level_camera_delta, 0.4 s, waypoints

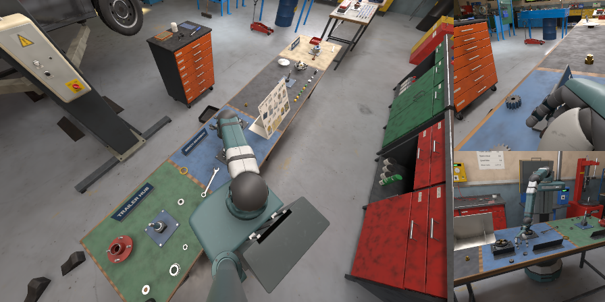R -99 951 815, -59 71 39, 53 -3 85, 36, tips 16 11 124, 15 80 125, 7 44 74. Base. Camera 1850, 0 86 52, 100 0 0

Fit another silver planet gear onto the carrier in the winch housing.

R473531513500496500491t499506500i500492500m500500499 B500500500
